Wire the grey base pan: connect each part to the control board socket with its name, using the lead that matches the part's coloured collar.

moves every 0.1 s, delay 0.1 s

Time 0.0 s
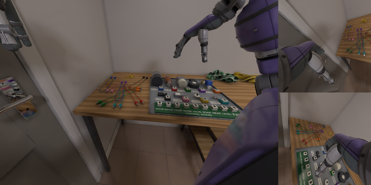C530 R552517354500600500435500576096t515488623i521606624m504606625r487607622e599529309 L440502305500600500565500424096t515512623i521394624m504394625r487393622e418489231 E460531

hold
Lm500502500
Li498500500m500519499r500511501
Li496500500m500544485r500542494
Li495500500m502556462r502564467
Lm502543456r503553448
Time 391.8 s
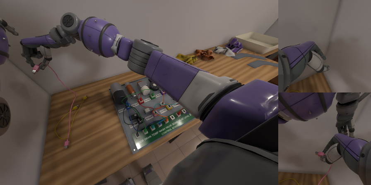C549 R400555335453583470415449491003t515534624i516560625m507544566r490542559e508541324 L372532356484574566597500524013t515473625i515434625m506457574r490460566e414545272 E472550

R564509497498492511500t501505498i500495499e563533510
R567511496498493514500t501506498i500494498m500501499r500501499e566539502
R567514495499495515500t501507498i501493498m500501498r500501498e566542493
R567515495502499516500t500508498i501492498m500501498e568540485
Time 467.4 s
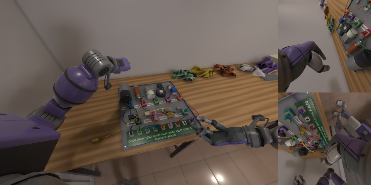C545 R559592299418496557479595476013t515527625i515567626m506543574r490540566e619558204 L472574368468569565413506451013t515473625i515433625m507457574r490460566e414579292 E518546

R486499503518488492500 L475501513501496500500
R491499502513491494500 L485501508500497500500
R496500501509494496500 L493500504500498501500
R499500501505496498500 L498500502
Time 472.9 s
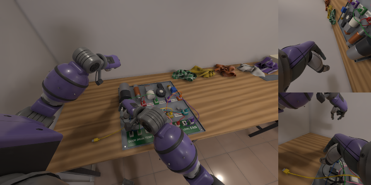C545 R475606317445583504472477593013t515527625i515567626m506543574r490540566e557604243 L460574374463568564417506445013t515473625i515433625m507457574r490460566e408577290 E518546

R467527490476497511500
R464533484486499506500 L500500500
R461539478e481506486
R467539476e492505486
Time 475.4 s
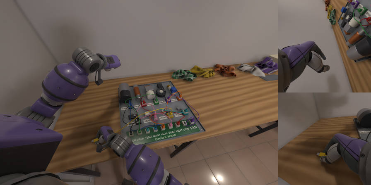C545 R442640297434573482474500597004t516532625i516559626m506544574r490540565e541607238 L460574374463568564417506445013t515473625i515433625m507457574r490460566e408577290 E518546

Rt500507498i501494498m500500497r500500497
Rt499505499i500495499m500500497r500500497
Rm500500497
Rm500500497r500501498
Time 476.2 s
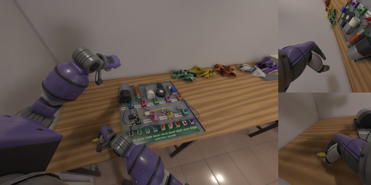C545 R442639297434573482474500597004t515533625i516560626m507544567r490541559e542607238 L460574374463568564417506445013t515473625i515433625m507457574r490460566e408577290 E518546

R508469502
R509459501
R512454499500500499500
R521450499503500496500t501506498
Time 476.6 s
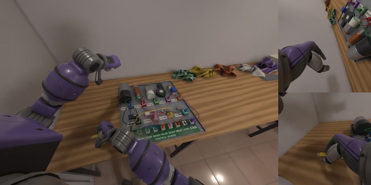C545 R445625297434573483474500597004t515533625i516560625m507544567r490541559e546605242 L460574374463568564417506445013t515473625i515433625m507457574r490460566e408577290 E518546

R532451501506501491500t502507498i501493498m500500499e516494515
R543455504509502486500t502509498i501492498m500501498r500501499e521491520
R550463505511503482500t501509497i501491497r500501498e522489522
R554471507512503480500t501511497i501490497m500501498e524487522
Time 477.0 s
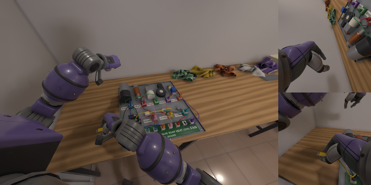C545 R460606298445583492476494597004t516533624i516560626m507544566r490542559e552603247 L461574374464568564417507445013t515473625i515433625m507457574r490460566e408577290 E518546

R555478509511503478500t501511496i502489496m500500498r500501498e525485521
R558482510511503476500m500500498e527482521
R558487511510503476500e529481518
R559493511508503475500e531481515
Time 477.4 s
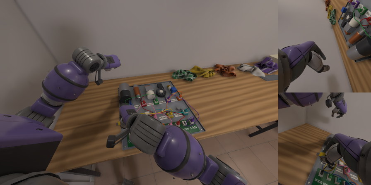C545 R485598302473596509478485596004t516533624i517559625m507545563r490543556e562597255 L460574374463568564417507445013t515473625i515433625m507457574r490460566e408577290 E518546

R559496511507503475500e532480512
R560499512507503474500
R559503513505503474500
R560506513504503474500t501509497i500491497
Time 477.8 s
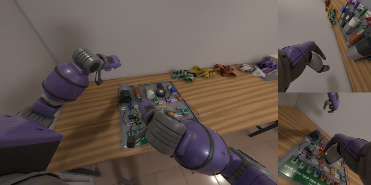C545 R511596307509598519476483596004t516533624i517559625m507545563r490543556e576589260 L461574374463568564417506445013t515473625i515433625m507457574r490460566e408577290 E518546

R558510513503503475500t501506499i500494499
R558513513502504475500t501505499i500495499m500500501r500499501
R557516513501504476500m500499502r500499502
R555521513500504476500m500499503
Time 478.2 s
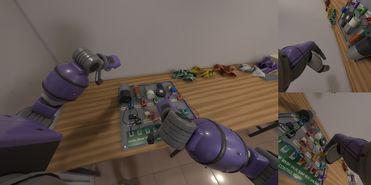C545 R536600313543588521476488596004t516533624i516560626m507545563r490543557e589582257 L460574374463568564417507445013t515473625i515433625m507457574r490460566e408577290 E518546

R554526513499504477500t500505499
R552532512498504478500r500500501
R546536511498504482500
R537539508499502488500t500507498i501493497
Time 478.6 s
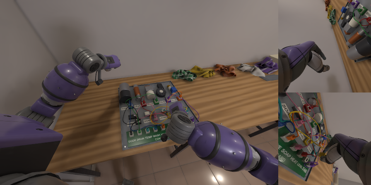C545 R560612318570569517479498598004t516533624i516560626m507544566r490542558e597579252 L460574374463568564417506445013t515473625i515433625m507457574r490460566e408577290 E518546

R525537505t501508498i501492497m500501499r500500499
R515532503t501509497i501491497m500501498e503502492
R507523501t500510497i502490497r500501498
R502513501t500509497i502491497m500500498r500501498
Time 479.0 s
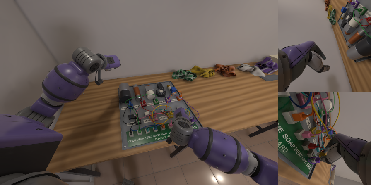C545 R570626320575564515480500598004t516533624i516559625m507545565r490542558e600579247 L460574374463568564417506445013t515473625i515433625m507457574r490460566e408577290 E518546

Rt499505499i501494499m500500499
R499500500i500495499m500500501r500499501
Rm500500502r500499502
Ri500494498m500499503
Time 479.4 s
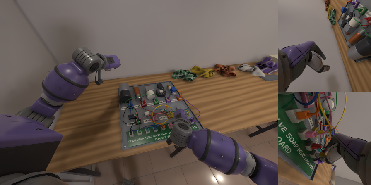C545 R570628320575564516480500598005t515533624i516560626m507545564r490542557e600580247 L460574374463568564417507445013t515473625i515433625m507457574r490460566e408577290 E518546

Ri501494498r500500502
hold
R500501500
R500503499501499501500
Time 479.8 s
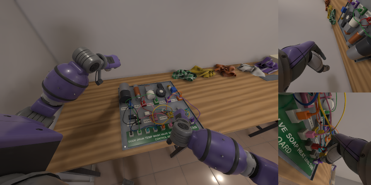C545 R570628320575564516480500598004t515532625i516559625m507544566r490542559e600580247 L460574374463568564417506445013t515473625i515433625m507457574r490460566e408577290 E518546

R500504499
R500504499
R499504500
R499504500500502500500
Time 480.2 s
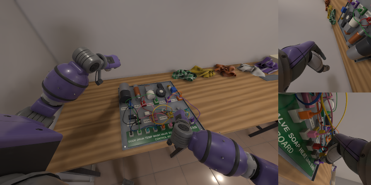C545 R570629320574565517479499598004t515532625i516559625m507544566r490542559e600580246 L460574374463568564417506445013t515473625i515433625m507457574r490460566e408577290 E518546

R500503500
hold
Rt501508498i501493498
Rt501509498i501492498m500500499r500500499
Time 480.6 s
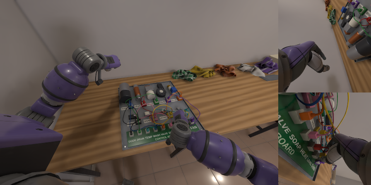C545 R570630320575565516481498598004t514533624i516559625m507544566r490542559e599581246 L460574374463568564417506445013t515473625i515433625m507457574r490460566e408577290 E518546

Rt502510497i502490497m500501499r500500498
R501503500500501500500t502514495i502485495m500501498
R501504500500503500500t503516495i503483494m500501498r500501498
R500506499500505500500
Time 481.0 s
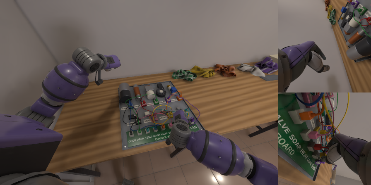C545 R570630320575565515482498598003t514534624i516560626m507545565r490542558e599581246 L460574374463568564417506445013t515473625i515433625m507457574r490460566e408577290 E518546

R501506499500505500500m500500498
R501507498499503500500r500500499
R502508497
R502507498499501500500
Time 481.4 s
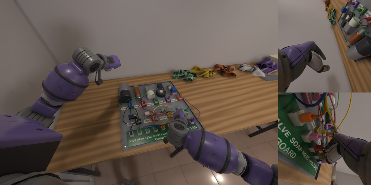C545 R570631320575565511487498599003t513534624i516560626m507545563r490543556e597583247 L461574374463568564417506445013t515473625i515433625m507457574r490460566e408577290 E518546

hold
hold
R502502499
R501500501t505518494i504480492
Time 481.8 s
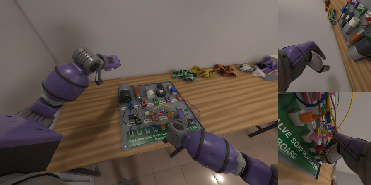C545 R570632320576565511487498599003t512535624i516560626m507545563r490543556e596583247 L461574374463568564417506445013t515473625i515433625m507457574r490460566e408577290 E518546

R501500501t504512496i502486495m500500502r500499502
Rt503502499i500496498m499499507r500499505
Rt502495500i498504499m499499511r500496507
Rt502495501i499505500r500498507
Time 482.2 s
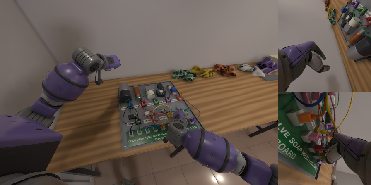C545 R570631320575565510488498599004t513533624i516560625m506544567r490542559e596583247 L460574374463568564417506445013t515473625i515433625m507457574r490460566e408577290 E518546

Rt502495501m500500507r500499506
R501499500500499500500t501498500
R502493500500495500500m500500503
R503487499500491500500m500500501
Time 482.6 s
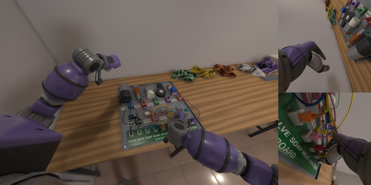C545 R570631320575565511486499599010t515529624i515565626m506543575r490540566e596583247 L460574374463568564417507445013t515473625i515433625m507457574r490460566e408577290 E518546

R502487499i500499500m500500499
R501491500
L500501500
hold
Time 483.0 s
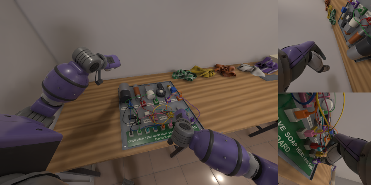C545 R571626320574565517479499598010t515529624i515564626m506543575r490540566e600580245 L460574374463568564417506445013t515473625i515433625m507457574r490460566e408577290 E518546

hold
Rt499504501i500494500
hold
R500500500500499500500t500504500i501494500
Rt500506500i500495500
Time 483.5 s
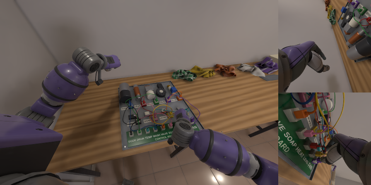C545 R571627320574565517479499598005t515531625i515561626m506543575r490540566e600580245 L461574374463568564417506445013t515473625i515433625m507457574r490460566e408577290 E518546

Rt501505499i501495499m500500499
Rt501512496i502488495m500500497r500500498
Rt500501499i500498499m500501500r501500500
Rm500500501
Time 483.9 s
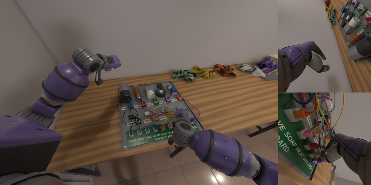C545 R571626320574565517479499598000t515537624i516554625m506543574r490540566e601580245 L461574374463568564417506445013t515473625i515433625m507457574r490460566e408577290 E518546

Rt500506498i501493498m499500500r500500499
Rt502516495i503484494m500500497r499500497
Rt503523491i505477489m500500497
Ri504479490m501500497r500500497
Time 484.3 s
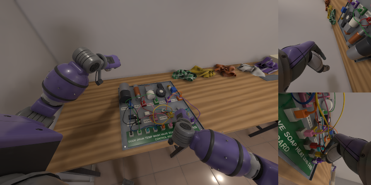C545 R571626320574565517479499598000t515538623i517554625m506544573r490540564e601580245 L461574374463568564417506445013t515473625i515433625m507457574r490460566e408577290 E518546

R499502499t502518493i503481492m500500497r500500497
R499506498t502514494i503484493m500500497
R500509497t503511496i502487495m500500497r500500497
R500512496t503508498i500490496m500500497r500501497e499501499
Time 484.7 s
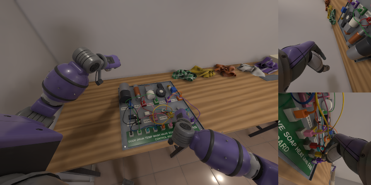C545 R571626320574564518479498598000t513541623i518552625m506544569r490540561e601580245 L461574374463568564417507445013t515473625i515433625m507457574r490460566e408577290 E518546

R500514495t504505499i500493497m500500497
R501515495t505503500i500494498m500500497r500501498
R501515495t506502500i501495498m500501498r500501499
Rt506501500i500496499m500501500r500501501
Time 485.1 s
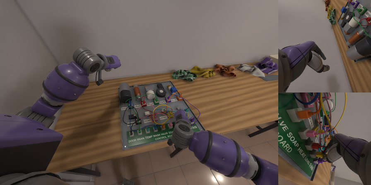C545 R571628320575564519479497598000t509541623i516554625m506544565r490541558e601580245 L461574374463568564417506445013t515473625i515433625m507457574r490460566e408577290 E518546

Rt506500500i500497499m500500502r500500502
Rt505500500m500499503r500499503
Ri501495499m500499504r500499503
Rt502502500i501492498
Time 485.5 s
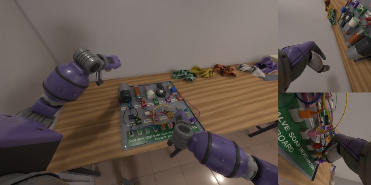C545 R571629320575564518479497598000t513539623i516557626m506544567r490541559e600580245 L461574374463568563417506445013t515473625i515433625m507457574r490460566e408577290 E518546

Rt503506499i502489497m500501500r500501500
Rt502505499i501490497m500500497r500501498
R501511496t502503499i501492497m500500497
R501513496t502502500i501493498m500500499
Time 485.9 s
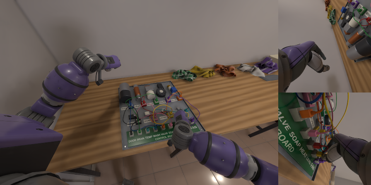C545 R571629320575564518479497598000t513540624i516557626m506544568r490542560e600580245 L461574374463568564417506445013t515473625i515433625m507457574r490460566e408577290 E518546

R501513496t502501500i501494498m500500501r500500501
Rt502501500i501495499m500500502r500499502
Rm500500503
Rt502500500r500499502
Ri501496499m500500502r500500502
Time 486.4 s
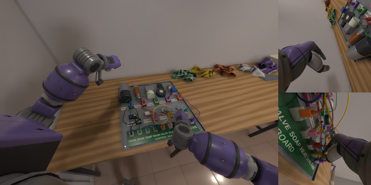C545 R571629320575564519479496598000t513539624i516557626m506544569r490541561e600581245 L461574374463568564417506445013t515473625i515433625m507457574r490460566e408577290 E518546

R501508496m500500502r500500502
R501502497
R501500497t502498500i501497499m500500502r500500501
Rt501494500i500502499m500500502r500499502
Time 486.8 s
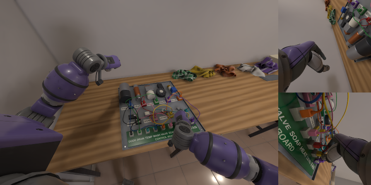C545 R571629319574565518479498598000t514539624i516558626m506544571r490541563e600580244 L461574374463568563417506445013t515473625i515433625m507457574r490460566e408577290 E518546

Rt500491501i499505499m500500503r500499503
Ri499505499
R500501500i500505499
Rt500498500
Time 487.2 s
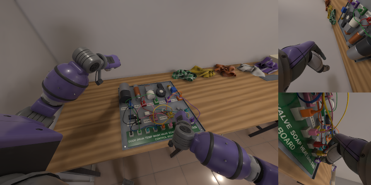C545 R571629318574565517479498598007t515531625i515563625m507544574r490540566e601580244 L461573374463568564417507445013t515473625i515433625m507457574r490460566e408577290 E518546

Ri500503500
Ri499501500
R499504500i499499500
R499507500i500499500
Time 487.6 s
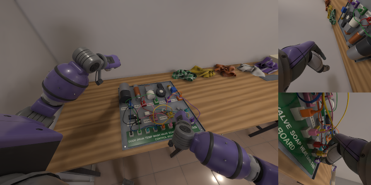C545 R571629319574565517479498598010t515530624i515565625m507544574r490540566e601580244 L461574374463568564417507445013t515473625i515433625m507457574r490460566e408577290 E518546

R499505500
R500499500
R500497500t500502500i500501500
Rt500505500
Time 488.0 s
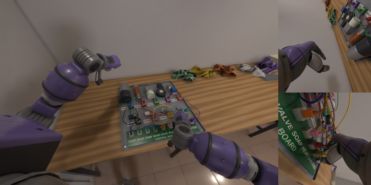C545 R571630319574565517479499598010t515530624i515565625m507544574r490540566e600581244 L461574374463568564417507445013t515473625i515433625m507457574r490460566e408577290 E518546

hold
Rt500505500
hold
Rt501505498i501494499m500500499r500500499
